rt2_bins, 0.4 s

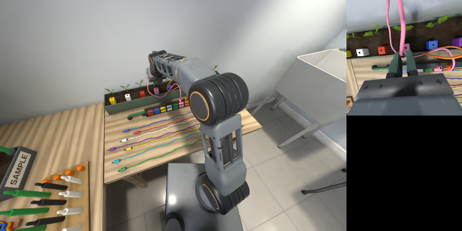R 581 278 192, 48 22 -85, 39 -92 -2, 13. Base. Head 1 53. Camera 14 168 603, 60 1 -80, 2 -100 0

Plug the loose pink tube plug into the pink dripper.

0 127 127 107 126 125 131 254 128 128 128 128 128
